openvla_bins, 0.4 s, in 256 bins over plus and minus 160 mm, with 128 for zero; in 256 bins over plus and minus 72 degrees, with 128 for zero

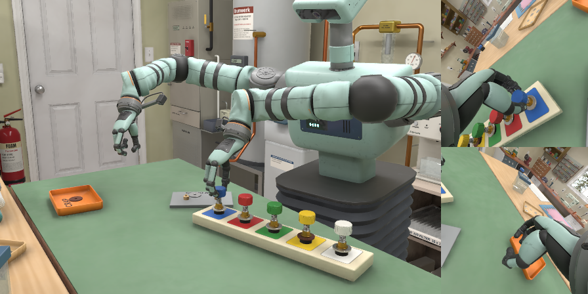R -232 20 1125, 16 98 15, -43 21 -88, 14, tips 14 20 90, 14 58 92, 6 36 62. L -4 93 979, 0 97 23, 57 -19 80, 24, tips 12 -20 105, 20 -56 106, 6 -57 106. Base. Camera 1263, 0 -97 -23

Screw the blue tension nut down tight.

128 128 128 128 128 128 47 128 128 128 128 128 128 128 128 128 128 128 128 128 129 128 18 131 109 120 126 136 124 127 136 123 128 128 128
